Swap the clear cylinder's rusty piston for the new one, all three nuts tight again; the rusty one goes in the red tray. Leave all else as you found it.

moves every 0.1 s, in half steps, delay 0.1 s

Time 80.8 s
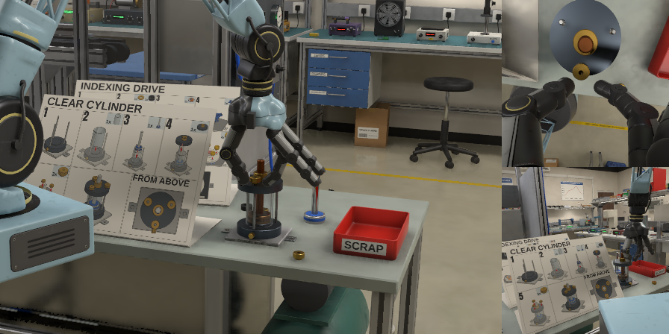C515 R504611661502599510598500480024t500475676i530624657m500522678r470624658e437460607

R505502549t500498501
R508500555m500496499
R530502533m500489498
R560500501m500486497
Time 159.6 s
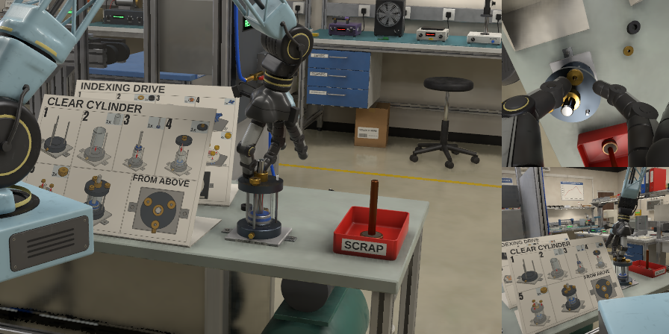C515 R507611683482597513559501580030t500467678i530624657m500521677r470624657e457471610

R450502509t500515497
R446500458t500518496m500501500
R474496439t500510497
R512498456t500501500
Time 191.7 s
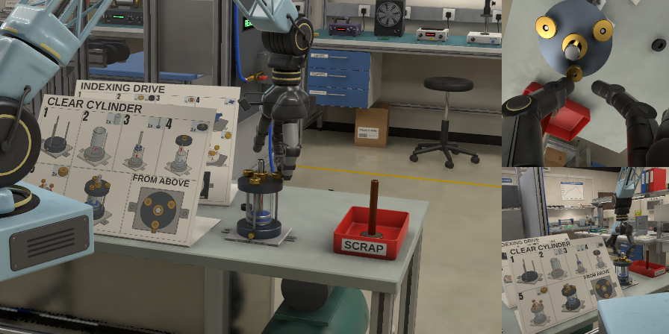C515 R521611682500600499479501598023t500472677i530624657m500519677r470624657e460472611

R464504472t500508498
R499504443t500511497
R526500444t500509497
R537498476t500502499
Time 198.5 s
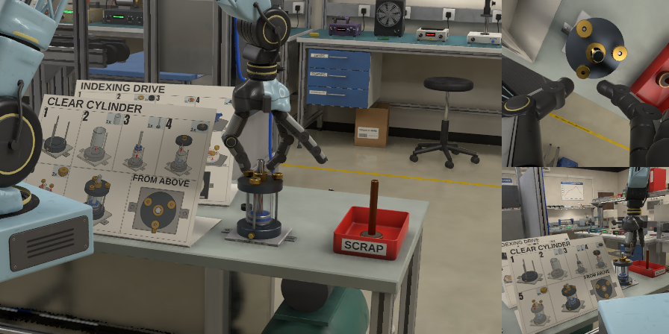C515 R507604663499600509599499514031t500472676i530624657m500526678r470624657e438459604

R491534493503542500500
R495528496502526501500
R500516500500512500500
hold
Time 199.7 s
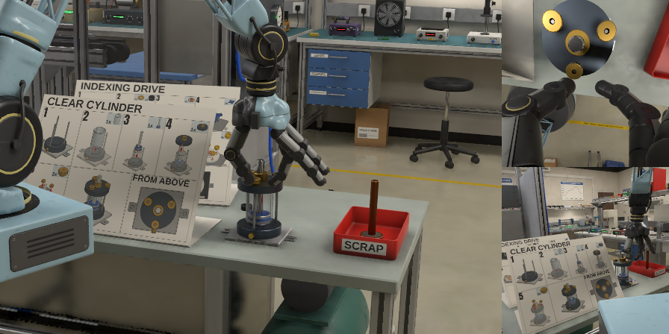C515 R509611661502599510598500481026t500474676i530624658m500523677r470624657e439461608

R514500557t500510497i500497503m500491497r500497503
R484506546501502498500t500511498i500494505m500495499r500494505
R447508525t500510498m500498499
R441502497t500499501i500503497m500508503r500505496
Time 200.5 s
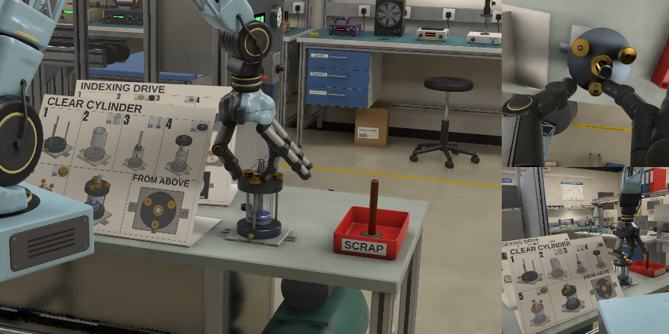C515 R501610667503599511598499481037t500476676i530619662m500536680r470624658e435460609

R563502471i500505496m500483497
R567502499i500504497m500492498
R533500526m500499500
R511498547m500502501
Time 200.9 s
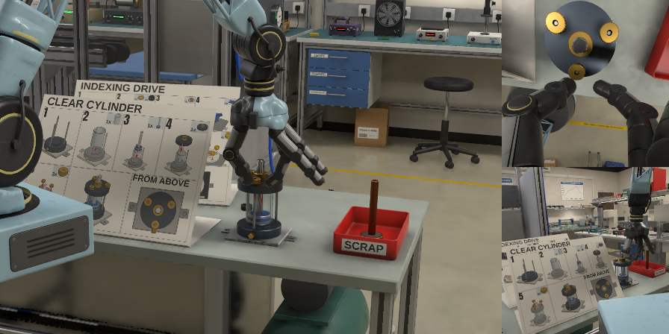C515 R509611661502599510598500481023t500474676i530624658m500520678r470624657e439461608

R513500558m500503501
R484508543t500506499
R446508524t500508499
R438500497
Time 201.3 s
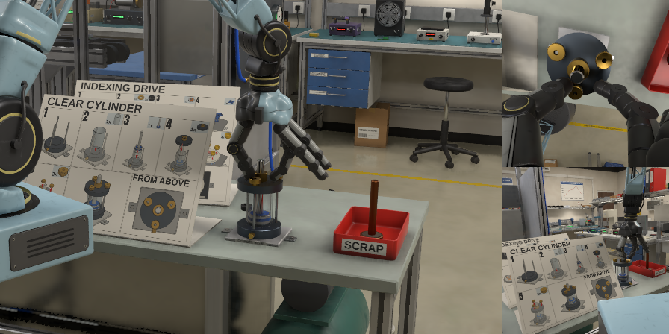C515 R509611670501599510598501481028t500472676i530625657m500522678r470624657e440464612

R463496479t500502500
R478502460t500499500
R478502447m500489497
R517500455m500483496
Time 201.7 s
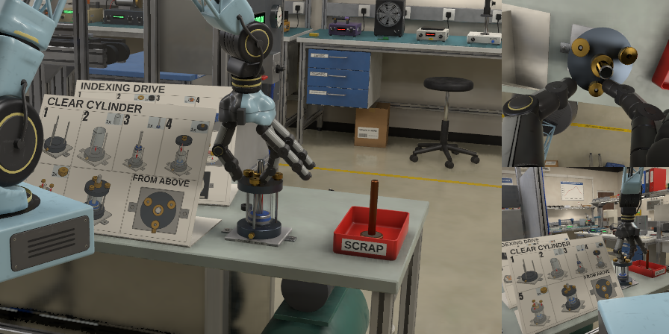C515 R502611667503599511598499481037t500476676i530624657m500536681r470624657e435461609

R563500471m500481495
R567502499m500491498
R533500526m500501500
R513498548
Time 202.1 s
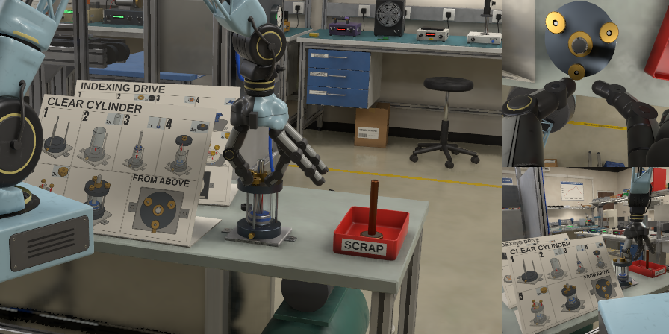C515 R509611661502599510598500481022t500474676i530625657m500518677r470624657e439461607

R515500555t500504499m500505501
R499508537t500507499
R473506515t500509499
R470502502t500508499
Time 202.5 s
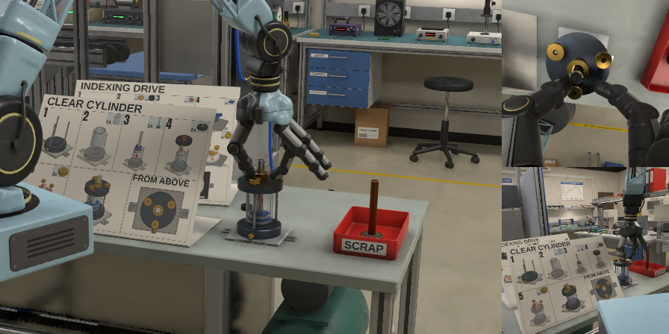C515 R510611670501599510598500481028t500471677i530625657m500522677r470624657e440464612

Rt500503499
R499500502t500499500
hold
R497498500
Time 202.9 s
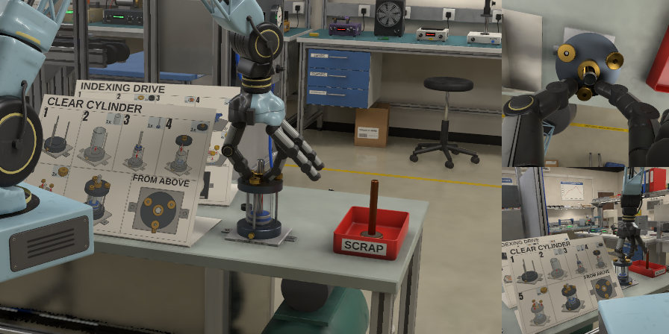C515 R506611670502599510598500481023t500477676i530625657m500523678r470624657e438463612

hold
R501498498t500497500m500502500
R500484500t500494500m500506500
R500466500t500491500m500509500
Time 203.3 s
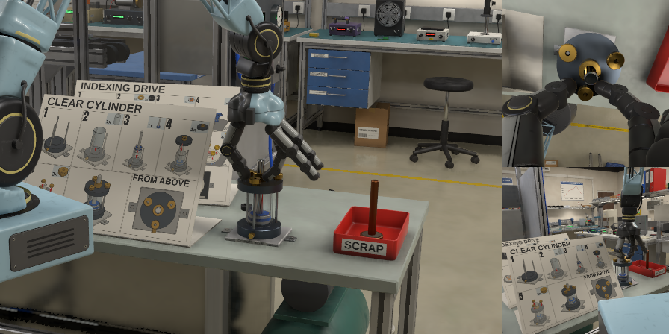C515 R506611670502599510598500481025t500475676i530625657m500523678r470624657e438463611

R500448500499500502500t500489500m500511500
R501436498497500500500t500488500m500511500
R503418500493500502500t500489500m500510500
R503404500488500503500
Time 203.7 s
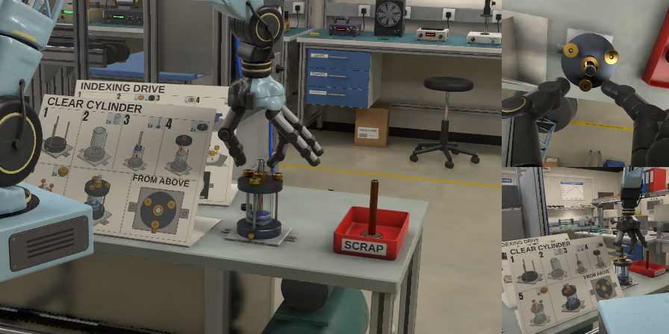C515 R506601670502600510598500481046t500465676i530625657m500534678r470624657e434460608

R504400501488500503500t500496500
R506410499488500503500
R504432498
R503456500494500501500
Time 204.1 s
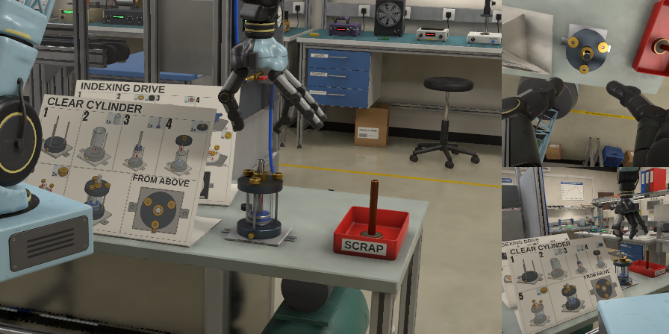C515 R507585670501600504598500481059t500458676i530625657m500540678r470624657e429457603

R501480498
hold
hold
hold
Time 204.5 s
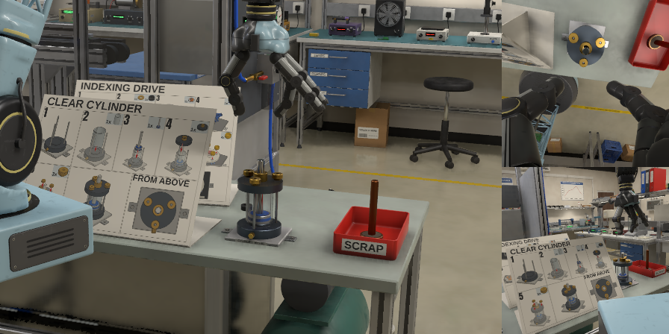C515 R507577669501600500598500480060t500458676i530625657m500541678r470624657e428456602

hold
hold
hold
hold
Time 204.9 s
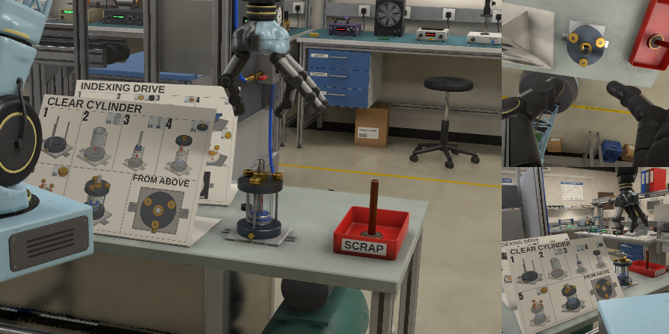C515 R507577669500600500598500481060t500458676i530625657m500541678r470624657e429456602

hold
hold
hold
hold
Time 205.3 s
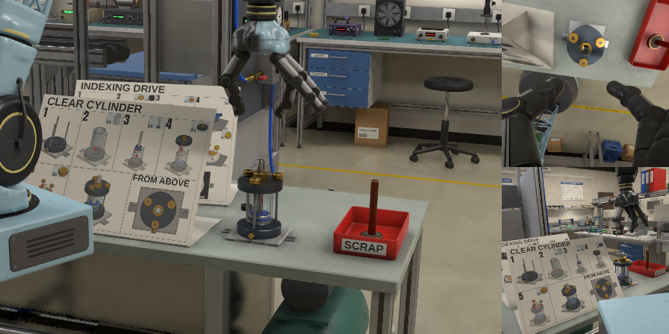C515 R507577669500600500598500481060t500458676i530625657m500541678r470624657e429456602

done
